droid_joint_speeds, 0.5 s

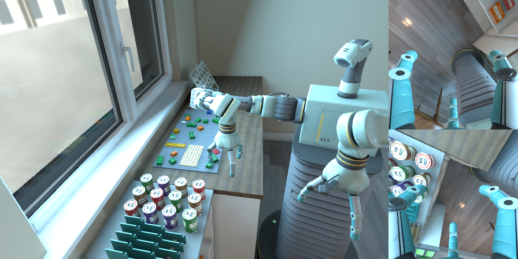R joints 114 73 -92 123 -120 131 89, 358 -368 246, 0 0 -100, -9 100 0, 113, tips 0 -66 147, 55 32 147, -55 32 147. L joints 118 6 -99 72 -100 115 -63, 511 -16 319, 0 0 -100, 0 -100 0, 142, tips 0 82 147, 71 -41 147, -71 -41 147. Torso joints 312. Base. Camera 1050 -119 841, -75 -42 -51, -45 89 -7

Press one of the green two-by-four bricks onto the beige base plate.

[-0.32, 0.76, -0.18, 0.38, -0.21, -0.41, -0.70, 0.46, 0.000, 0.024, 0.000, -0.031, -0.019, -0.001, 0.031, -0.019, -0.001, 0.00, 0.00, 0.00, 0.00, 0.00, 0.00, -0.01, 0.00, 0.000, 0.000, 0.000, 0.000, 0.000, 0.000, 0.000, 0.000, 0.000, 0.000, 0.000, 0.000, 0.000]
